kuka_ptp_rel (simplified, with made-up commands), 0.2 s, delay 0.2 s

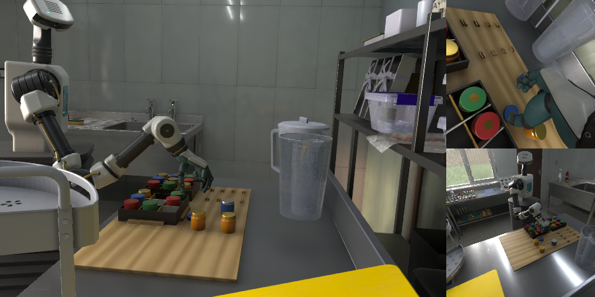R joints 25 18 111 24 -96 -4, 519 -290 902, -2 -2 -100, 98 21 -3, 54, tips 15 12 125, 24 81 126, 6 81 126, -10 40 65, -22 39 58. Torso joints 317. Base. Camera 370 -1476 1253, 20 96 -18, 98 -20 3

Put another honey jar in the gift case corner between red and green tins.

PTP_REL {A1 4.53, A2 3.21, A3 -9.50, A4 3.59, A5 3.98, A6 -4.33}
GRIP(53.6)
